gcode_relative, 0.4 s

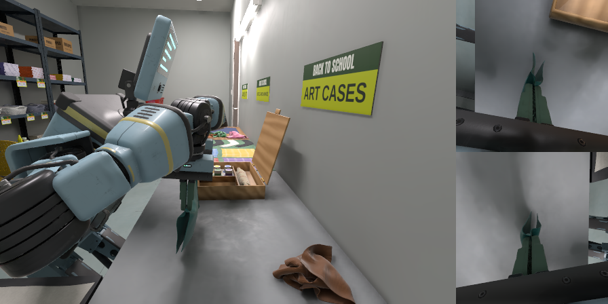R 385 -279 145, -7 5 -100, -99 -10 7, 3. L 364 -76 144, -6 -4 -100, 99 10 -7, 2. Base. Camera 495 -791 398, -3 97 -23, 100 3 2

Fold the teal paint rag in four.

T1 G91 G1 X15.1 Y3.4 Z-7.0 A-1.1 B12.8 C0.0 S5.6
T2 G91 G1 X14.4 Y3.7 Z-6.7 A-1.4 B12.3 C-0.3 S0.0
